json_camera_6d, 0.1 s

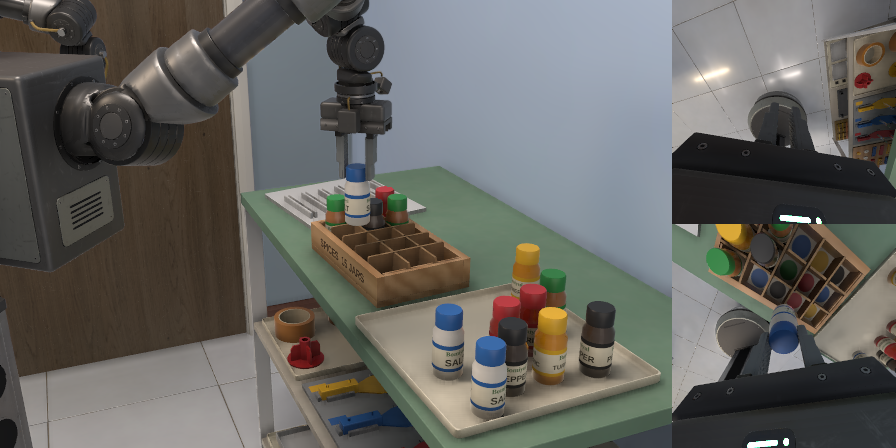R 35 -89 1293, 2 93 35, 93 11 -34, 36. L -516 -156 1646, 2 93 37, 99 4 -15, 16. Base. Camera 1375, -2 -93 -36
{"right": {"position": [0.035, -0.089, 1.293], "rotation": [0.359, -0.338, 0.870, 0.933, 0.108, -0.343], "gripper": 0.036}, "left": {"position": [-0.516, -0.156, 1.646], "rotation": [0.156, -0.366, 0.917, 0.987, 0.036, -0.154], "gripper": 0.016}, "base": [0.000, 0.000, 0.000]}

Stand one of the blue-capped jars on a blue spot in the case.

{"right": {"position": [0.025, -0.119, 1.336], "rotation": [0.357, -0.346, 0.868, 0.934, 0.111, -0.340], "gripper": 0.032}, "left": {"position": [-0.516, -0.156, 1.646], "rotation": [0.156, -0.365, 0.918, 0.987, 0.035, -0.154], "gripper": 0.016}, "base": [0.000, 0.000, 0.001]}
